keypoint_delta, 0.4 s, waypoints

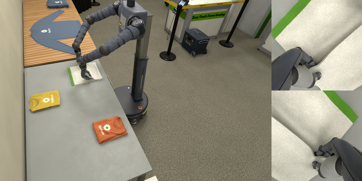R -446 1190 1603, 65 70 29, -61 71 -36, 0, tips 16 47 121, 23 57 125, 3 57 125, -12 52 122, -28 53 109. L -357 1189 1395, 66 70 27, 68 -71 19, 0, tips 14 -44 122, 17 -58 126, 4 -54 125, -12 -49 122, -27 -51 110. Base. Camera 2026, 6 69 72, 100 -8 0

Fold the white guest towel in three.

R496504497502498502502498502t503523487i497482492m501492496r500501500l500500500 L496505499502498500502498500t505473486i503521491m501508495r500500500l500500500 B500500500
